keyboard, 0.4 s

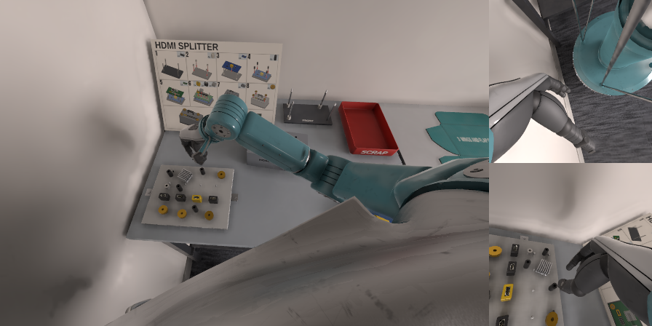R -141 471 321, -9 99 -11, -77 0 64, 12, tips 15 27 124, 15 66 125, 6 44 74. L -203 834 -239, 31 70 -64, 28 -71 -65, 96, tips 15 12 123, 21 -106 124, 4 -106 125. Base. Head -26 57. Camera 1430, 0 84 54, 100 0 0

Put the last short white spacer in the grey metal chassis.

R> a74 f21 s33 q1
